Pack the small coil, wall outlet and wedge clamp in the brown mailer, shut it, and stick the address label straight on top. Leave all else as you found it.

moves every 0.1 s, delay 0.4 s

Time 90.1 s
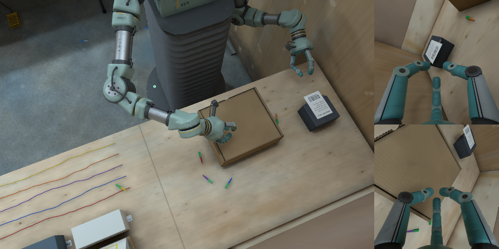C570 R542766339566573517557466425015t500484647i513508647m487508647e442729364 L633782412521531407412548496033t500524646i521488646m478487646e565791500

L509518461e506500462
L510515458500501500500e508499459
L508511460500501500500e507497461
L507505469e507497470
L505502476t500499500i499501500m501500500
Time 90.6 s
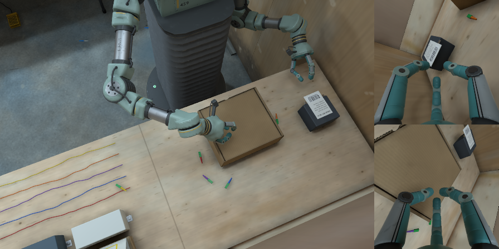C570 R542766339566573517557466425015t500484647i513508647m487508647e442729364 L635787404520531407412548497034t500525646i521487646m478487646e566792493

L503500484t500495500i496503500m504502500
L502499490
Lt500495500i496502500
Lt500495500i496502500m504502500
Lt500495500i496502500
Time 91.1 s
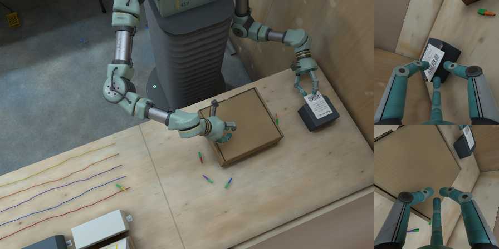C570 R542766339566573517557466425015t500484647i513508647m487508647e442729364 L638790390519531407412548498032t500523646i521488647m479488646e568791480

Lt500495500i496502500m504502500
Lt500495500i496503500m504502500
Lt500495500i496503500m504502500
Lt500495500i496503500m504502500
Lt500495500i495502500m504502500
